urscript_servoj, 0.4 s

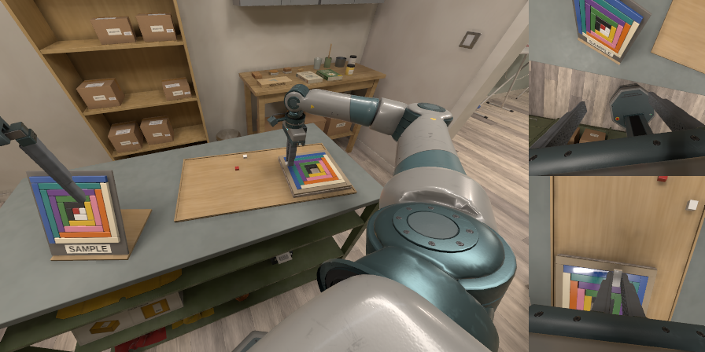R joints 69 75 -70 102 -96 91 -36, 527 -529 930, 0 0 -100, 88 -47 0, 16. L joints 115 33 -87 112 -64 97 -99, 494 123 1184, 0 0 -100, 0 -100 0, 128. Torso joints 711. Base. Head -40 44. Camera 118 -55 1440, 55 -46 -70, -64 -77 0
servoj([1.2073, 1.3101, -1.2176, 1.7828, -1.6675, 1.5864, -0.6206]) # right
rq_move(222) # right
servoj([2.0037, 0.5835, -1.5100, 1.9616, -1.1204, 1.7013, -1.7214]) # left
rq_move(0) # left
set_torso([0.711])
set_base([0.000, 0.000, 0.0000])
set_head([-0.6919, 0.7648])

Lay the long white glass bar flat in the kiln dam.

servoj([1.1404, 1.5262, -1.2191, 1.8473, -1.6142, 1.4985, -0.7558]) # right
rq_move(254) # right
servoj([2.0028, 0.5842, -1.5106, 1.9605, -1.1216, 1.7018, -1.7231]) # left
set_base([0.000, 0.000, 0.0001])
